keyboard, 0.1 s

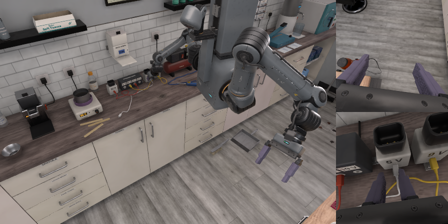R -171 990 1596, -36 77 53, 83 1 55, 29. L 355 660 449, -50 74 -46, -55 14 82, 94. Base. Camera 1047, -1 65 76, 100 2 0

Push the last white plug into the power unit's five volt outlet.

R> a10 r3 s18 q4
